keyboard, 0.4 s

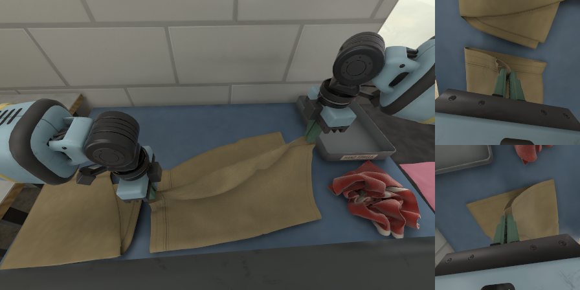R 250 359 312, 0 100 0, 10 0 -99, 2. L -169 429 184, 0 100 -1, -10 1 100, 8. Base. Head -4 52. Camera 1331, 0 79 62, 100 0 0

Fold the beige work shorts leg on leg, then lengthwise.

R> a4 f44 w44 x1 L> a3 f22 w23 x8
